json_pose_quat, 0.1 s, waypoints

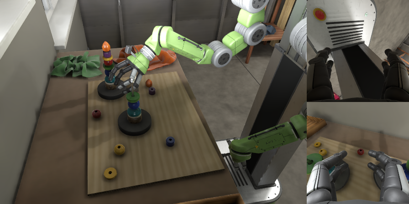R 635 -35 942, 75 34 -57, 40 -92 -1, 50, tips 18 -33 146, 18 33 146, -18 34 147, -18 -34 146. L 88 67 508, -33 -46 -82, 4 -88 48, 126, tips 18 74 147, 18 -74 147, -18 -74 147, -18 74 147. Base. Camera 624 698 1489, -13 -74 -66, -99 17 0
{"right": {"position": [0.635, -0.035, 0.942], "rotation": [0.098, -0.866, -0.181, -0.455], "gripper": 0.050, "thumb": [0.018, -0.033, 0.146], "index": [0.018, 0.033, 0.146], "middle": [-0.018, 0.034, 0.147], "ring": [-0.018, -0.034, 0.146]}, "left": {"position": [0.088, 0.067, 0.508], "rotation": [0.245, 0.955, -0.024, -0.166], "gripper": 0.126, "thumb": [0.018, 0.074, 0.147], "index": [0.018, -0.074, 0.147], "middle": [-0.018, -0.074, 0.147], "ring": [-0.018, 0.074, 0.147]}, "base": [0.000, 0.000, 0.000]}

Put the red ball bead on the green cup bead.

{"right": {"position": [0.660, -0.032, 0.930], "rotation": [0.102, -0.869, -0.207, -0.437], "gripper": 0.046, "thumb": [0.018, -0.031, 0.147], "index": [0.018, 0.032, 0.146], "middle": [-0.018, 0.032, 0.147], "ring": [-0.018, -0.032, 0.146]}, "left": {"rotation": [0.245, 0.955, -0.028, -0.163]}}
